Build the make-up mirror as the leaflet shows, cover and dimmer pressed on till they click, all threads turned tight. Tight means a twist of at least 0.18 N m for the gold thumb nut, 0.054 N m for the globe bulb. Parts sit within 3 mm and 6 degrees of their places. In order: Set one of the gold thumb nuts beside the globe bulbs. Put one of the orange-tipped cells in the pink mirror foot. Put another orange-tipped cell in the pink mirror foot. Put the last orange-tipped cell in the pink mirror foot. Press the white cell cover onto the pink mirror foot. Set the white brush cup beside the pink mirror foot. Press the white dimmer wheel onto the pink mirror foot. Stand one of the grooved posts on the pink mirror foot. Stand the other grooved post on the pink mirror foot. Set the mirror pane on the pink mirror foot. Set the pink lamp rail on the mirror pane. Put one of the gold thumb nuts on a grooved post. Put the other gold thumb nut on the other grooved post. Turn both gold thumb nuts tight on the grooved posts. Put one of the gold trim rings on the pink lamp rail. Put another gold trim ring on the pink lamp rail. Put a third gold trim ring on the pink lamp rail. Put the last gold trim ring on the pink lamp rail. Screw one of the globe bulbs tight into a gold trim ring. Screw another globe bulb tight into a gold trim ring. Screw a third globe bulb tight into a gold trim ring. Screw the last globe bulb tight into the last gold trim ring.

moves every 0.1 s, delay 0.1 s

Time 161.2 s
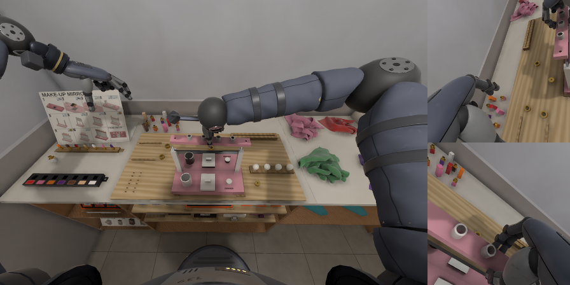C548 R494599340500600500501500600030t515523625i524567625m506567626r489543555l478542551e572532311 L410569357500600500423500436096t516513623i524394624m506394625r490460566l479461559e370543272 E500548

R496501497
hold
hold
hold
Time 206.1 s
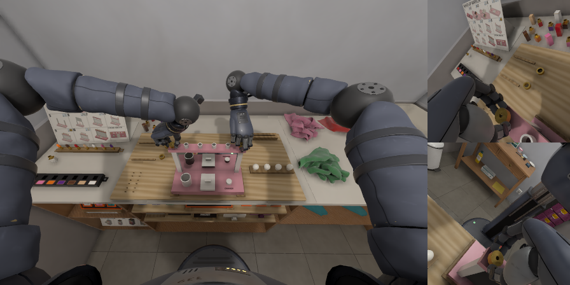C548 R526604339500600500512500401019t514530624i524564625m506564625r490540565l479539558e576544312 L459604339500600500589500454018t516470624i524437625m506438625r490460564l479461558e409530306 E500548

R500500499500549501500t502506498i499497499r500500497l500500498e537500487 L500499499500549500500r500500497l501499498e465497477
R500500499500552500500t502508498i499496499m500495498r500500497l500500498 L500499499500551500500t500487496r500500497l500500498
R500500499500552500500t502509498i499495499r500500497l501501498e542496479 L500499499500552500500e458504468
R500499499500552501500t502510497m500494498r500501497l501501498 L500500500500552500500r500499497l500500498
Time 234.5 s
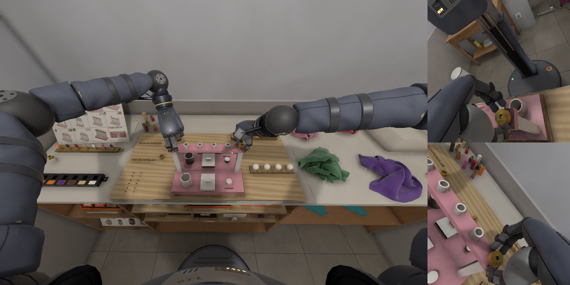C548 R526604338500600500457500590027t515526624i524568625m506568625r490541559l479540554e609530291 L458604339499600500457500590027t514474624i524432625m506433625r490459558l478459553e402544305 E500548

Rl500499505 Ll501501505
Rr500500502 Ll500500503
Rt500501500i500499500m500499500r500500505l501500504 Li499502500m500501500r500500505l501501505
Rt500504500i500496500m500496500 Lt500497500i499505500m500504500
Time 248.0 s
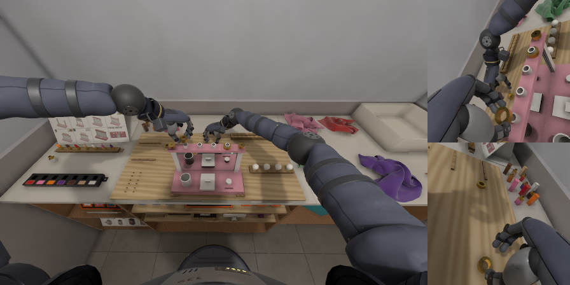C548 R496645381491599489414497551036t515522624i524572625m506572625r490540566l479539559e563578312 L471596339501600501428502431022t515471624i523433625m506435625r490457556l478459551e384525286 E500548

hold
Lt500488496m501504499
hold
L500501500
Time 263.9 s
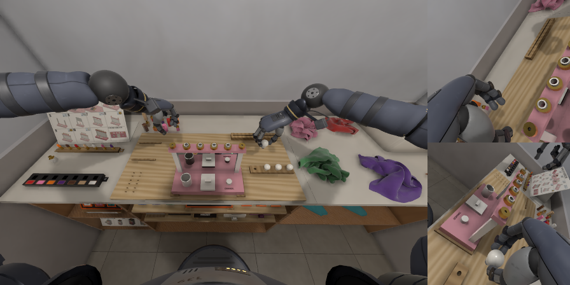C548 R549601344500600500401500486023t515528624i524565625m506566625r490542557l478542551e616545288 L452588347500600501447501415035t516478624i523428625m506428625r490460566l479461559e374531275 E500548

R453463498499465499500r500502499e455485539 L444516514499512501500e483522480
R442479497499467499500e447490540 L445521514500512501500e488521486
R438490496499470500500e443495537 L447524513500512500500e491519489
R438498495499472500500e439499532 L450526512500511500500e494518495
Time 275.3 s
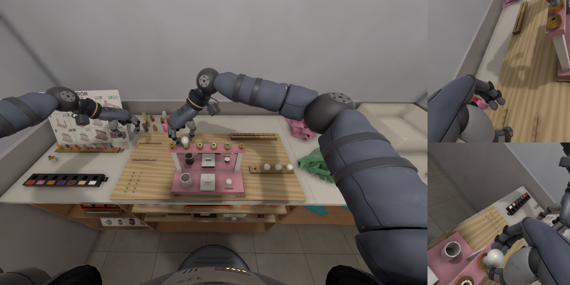C548 R472597339500600501403501478022t515529624i524566625m506565625r490541558l479540553e564551315 L410606357500600500423500436035t516478624i523428625m506428625r490460566l479461559e368545269 E500548

R498500499499541501500t501515496r500501498l500501498
R498500500500538500500
R498499500500536500500
R498500500500535500500m500494498r499502499e488469493
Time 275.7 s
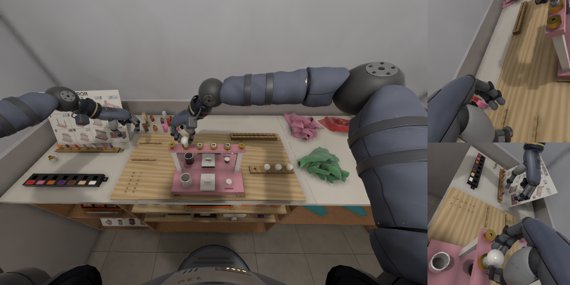C548 R472597339500600500410500543022t515528624i523565625m506565625r490542556l478541551e570531311 L410606357500600501423500436035t516478624i523428625m506428625r490460566l479461559e368545269 E500548

R498500500500536500500e489491499
R498500500500542500500e486509505
R498500501500549500500
R498500501500553500500
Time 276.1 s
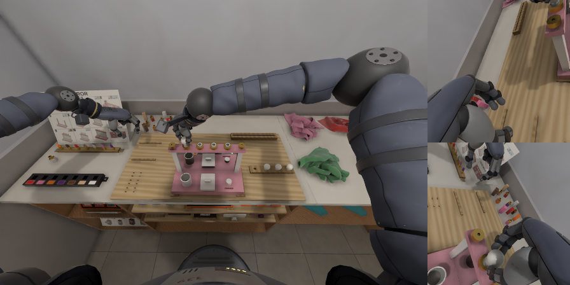C548 R472597339500600499450500586022t514529624i523565625m506565625r490543556l478541551e563529312 L410606357500600501423500436035t516478624i523428625m506428625r490460566l479461559e368545269 E500548

R498500501500554500500e454493499
R498500501500555500500e452505500
R498499501500555499500e455532505
R499500501500555499500e457542504
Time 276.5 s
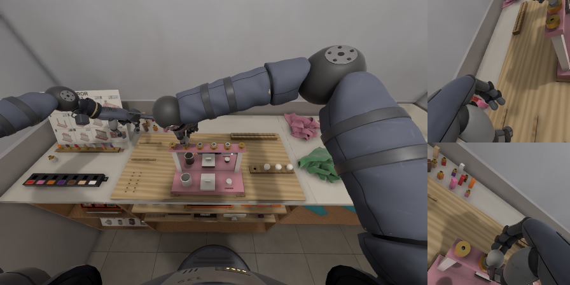C548 R472597340499600500526500597022t513529624i523565625m506566625r490543556l478541551e545533313 L410606357500600501423500436035t516478624i523428625m506428625r490460566l479461559e368545269 E500548

R500500501499555499500t505515496m500493497
R500500500499548499500
R500500499500539499500e469506492
R500500499499524500500
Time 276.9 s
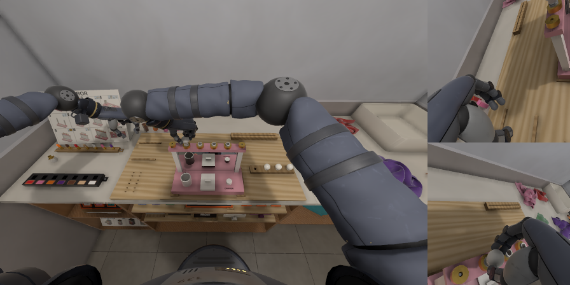C548 R472597340500600501582500558022t514529624i523565625m506565625r490543556l478541551e530541311 L410606357500600501423500436035t516478624i523428625m506428625r490460566l479461559e368545269 E500548

R500500499499510500500
hold
hold
Rt502513496i499495499m500494498
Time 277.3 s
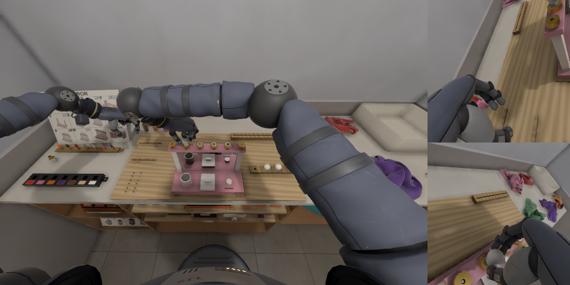C548 R472597340500600500586500551022t515529624i524566625m506565625r490543556l478541551e528542310 L410606357500600501423500436035t516478624i523428625m506428625r490460566l479461559e368545269 E500548

Rt501505499i500498500m500497499
R500500500500498500500t500499500i500501500m500501500
R500500500500495500500t500498500i500502500m500502500
R500500500500483500500t500497500i500503500m500503500
R500500500500469500500i500502500
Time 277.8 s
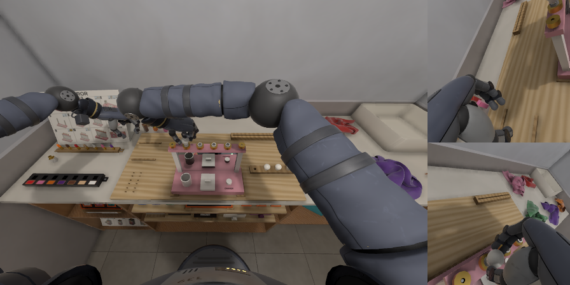C548 R472597340500600500583500556026t515527624i524568625m506568625r490543556l478541551e528541311 L410606357500600501423500436035t516478624i523428625m506428625r490460566l479461559e368545269 E500548

R501500500499457500500i500499500
R501500500499450500500t500499500i500499500r500499502l500499501e543500509
R501500499500447500500t500499500e548512509
R501500499500446501500l500500501e551517507
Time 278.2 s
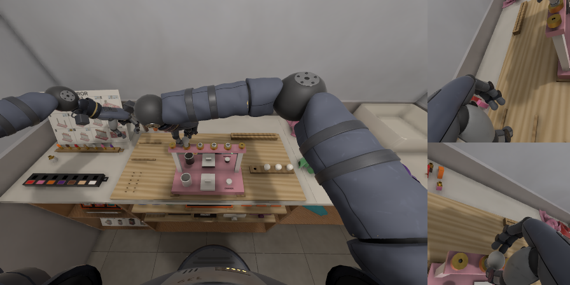C548 R472597340500600499532501595029t515525624i524568625m506569625r490542557l478541551e542539314 L410606357500600501423501436035t516478624i523428625m506428625r490460566l479461559e368545269 E500548

R501500499500446501500r500500501l501500501
R500499500500446500500r500500502l501500502
R500500499500448500500
R500500499500450501500e534508496
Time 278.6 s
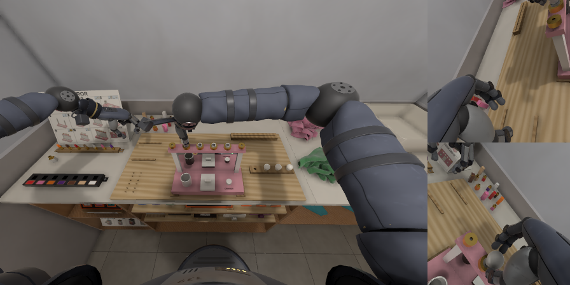C548 R472597339501600500446500584030t515524624i524568625m506569625r490542559l478541553e566546315 L410606357500600501423500436035t516478624i523428625m506428625r490460566l479461559e368545269 E500548

R501500500499453501500r500499501l500500501
R501499501499457501500i500501500r500498503l501498503
R500500501499458501500r500498504l500499504
R500501501500458500500l500499504
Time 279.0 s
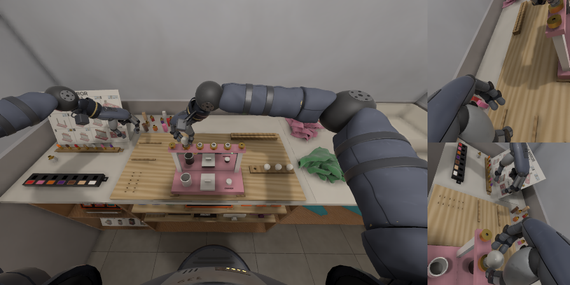C548 R472597339500600500409501541030t515524624i524568625m506569625r490541561l479539556e572549314 L410606357500600501423500436035t516478624i523428625m506428625r490460566l479461559e368545269 E500548

R500500500500458500500r500500502l500500502
R501500500500456500500r500500502l501500502e480514503
R500500500500452501500r500500502
R500500500500448501500
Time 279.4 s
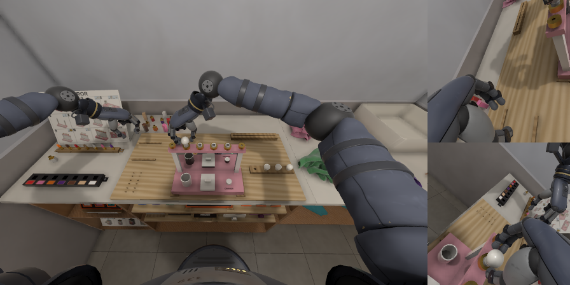C548 R472598339500600500405500470030t515524624i524569625m506569625r490540565l479539559e564558315 L410607357500600501423500436035t516478624i523428625m506428625r490460566l479461559e368545269 E500548

R500501500500446500500e448500501
R500500500501445500500e442482499
R500500500501445500500e435479494
R500498501501451500500
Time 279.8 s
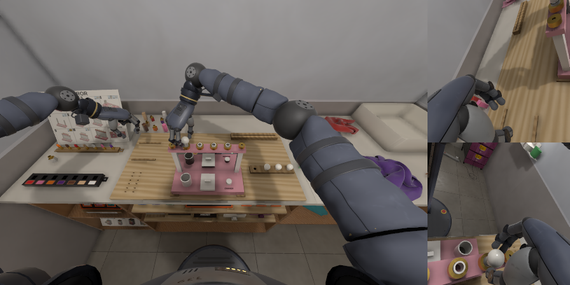C548 R472597339499600500446499416030t515524624i524569625m506569625r490540566l479539560e547556315 L410606357500600500423500436035t516478624i523428625m506428625r490460566l479461559e368545269 E500548

R500499500501459499500
R501500500501472499500
R501500500501487499500
hold
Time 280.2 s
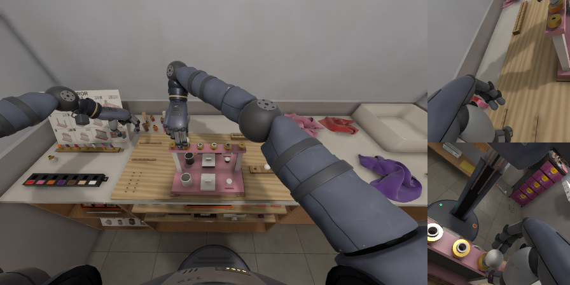C548 R472597339499600499495499400030t515524624i524569625m506569625r490540566l479539560e525552310 L410606357500600501423501436035t516478624i523428625m506428625r490460566l479461559e368545269 E500548

hold
hold
hold
Rt500504500i500497500m500496500
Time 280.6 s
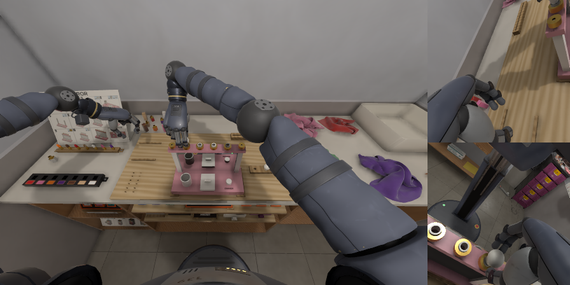C548 R472597339499600500496500400030t515524624i524569625m506569625r490540566l479539560e523552310 L410606357500600501423500436035t516478624i523428625m506428625r490460566l479461559e368545269 E500548

Rt500505500i500496500m500495500
R501499500t500505500i500496500m500495500
Rt500501500i500501500m500499500
R501500500500502500500t501506499i499498500m500498499l500500499
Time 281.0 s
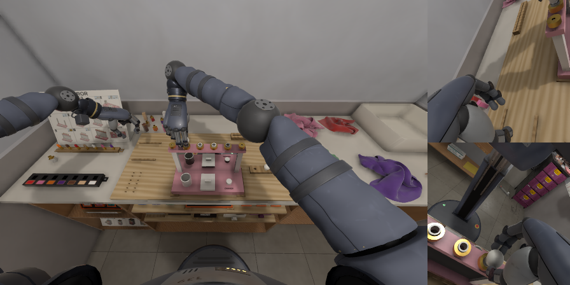C548 R472597339500600500496500400024t515527625i524566625m506566626r490540566l479539560e524552310 L410606357500600501423500436035t516478624i523428625m506428625r490460566l479461559e368545269 E500548

R500500500500505500500t501512497i499495499m500495498r500500497l500500497
R501500500500517500500t501511497l501500497e522500509
R501500500500531500500t501511497i500494499m500493498r500500497
R501500500500543500500i499494498r500500497l501501498e558501515 Le500501500
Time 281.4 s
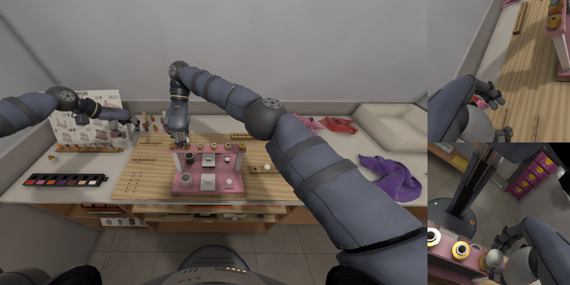C548 R472597340500600500471500404022t515529624i524566626m506566625r490540563l479539557e534553313 L410606357500600501423501436035t516478624i523428625m506428625r490460566l479461559e368545269 E500548

R501500500500551501500t501513496i499493498m500492497l500500498
R501500499500554501500t501515496i499493498r500500497l500500498e567500506
R500500499500554501500t501516496i499492498m499492497r500501497l500500498
R500500499500553500500l500501498e549486497
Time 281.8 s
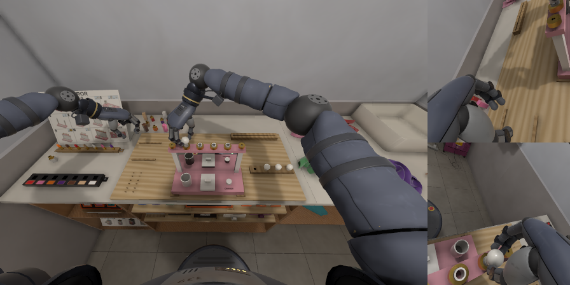C548 R472597339501600500413501450022t515529624i524565625m506565625r490540559l479540554e559552316 L410606357500600500423500436035t516478624i523428625m506428625r490460566l479461559e368546269 E500548

R499500499500551501500r500501498l500501498e537475495
R499500500500545501500m500492497r500501498l500501498
R499500500500539501500
R499500500500537501500e503460492
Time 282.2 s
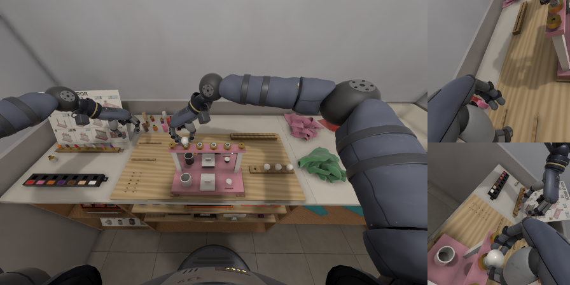C548 R472597339501600500400501508021t515529624i524565625m506565625r490541557l478541552e570543314 L410606357500600501423500436035t516478624i523428625m506428625r490460566l479461559e368546269 E500548

R499500500500536501500t502516495i499493498r499501499l500501499
R499500500499536500500e489465492
R499500500499536500500e489487498
R499500500500540500500e489507504
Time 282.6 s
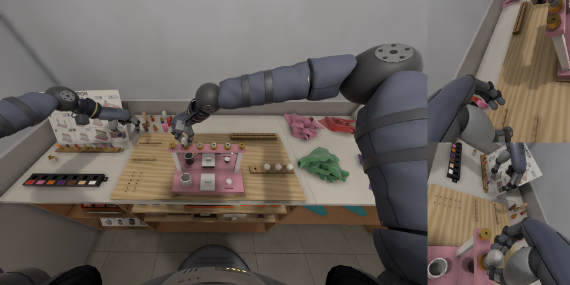C548 R472597339500600500418500557021t515528624i524565625m506565625r490542556l478542551e569528311 L410606357500600501423500436035t516478624i523428625m506428625r490460566l479461559e368546269 E500548

R499500501500547500500
R499500501500552500500
R498500501500554499500
R498500501500555499500e452505501
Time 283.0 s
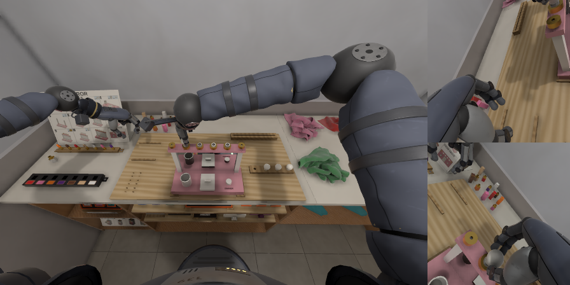C548 R472598339499600500473500596021t515528624i524565625m506565625r490542556l478542551e559528312 L410606357500600501423500436035t516478624i523428625m506428625r490460566l479461559e368546269 E500548

R498500501500555500500e455529505
R499500501500555500500e458542505
R500500501499555500500
R500500500499550499500
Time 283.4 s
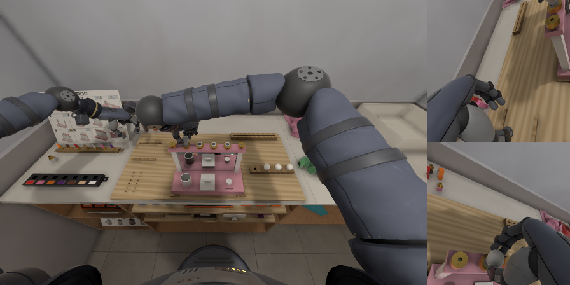C548 R472598340499600500550500587021t514528624i524564625m506565625r490542556l478542551e541537313 L410606357500600501423500436035t516478624i523428625m506428625r490460566l479461559e368546269 E500548

R500500499499541499500e466508492
R500500499499527499500
R500500499499512499500t504516496r500501500
R500500499499504500500
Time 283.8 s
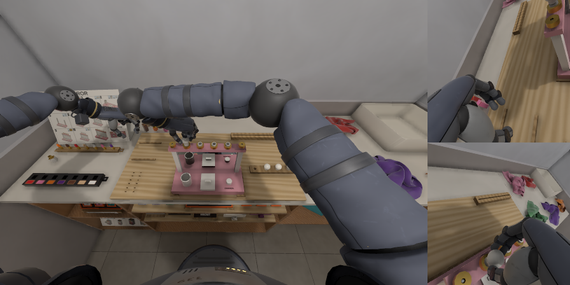C548 R472597340500600501585500552021t514529624i524564625m506565625r490542556l478542551e529541311 L410606357500600501423500436035t516478624i523428625m506428625r490460566l479461559e368545269 E500548

R500500499499501500500
Rt504515496
Rt502507498i499497499m500496498
Rt499500500i499500500m500501500
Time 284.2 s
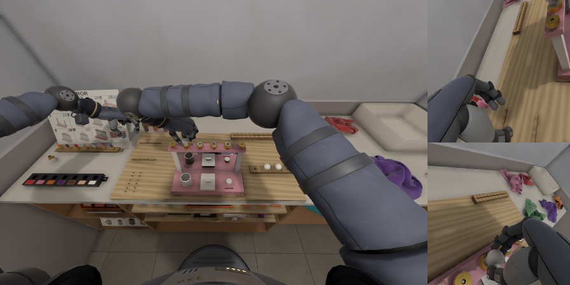C548 R472597340500600501586500551022t515528624i524565625m506565625r490543556l478542551e528542310 L410606357500600501423500436035t516478624i523428625m506428625r490460566l479461559e368545269 E500548

R500500500499499500500t499498500i500501500m500502500
R500500500499498500500t500497500i500503500m500503500
R500500500500489500500t500497500m500503500
R500500500500475500500
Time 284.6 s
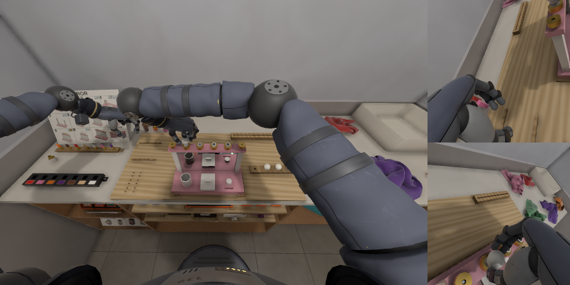C548 R472597340500600500582500557028t514525624i524568625m506569625r490543556l478542551e529541311 L410606357500600501423500436035t516478624i523428625m506428625r490460566l479461559e368545269 E500548

R501500499500461500500t500499500r500499501l500500501
R502500499500452500500t501500500r500497503l500498504e542499510
R502499499500447500500i500501500r500498506l500499503e549507510
R501500499499446501500l501498505e552514508
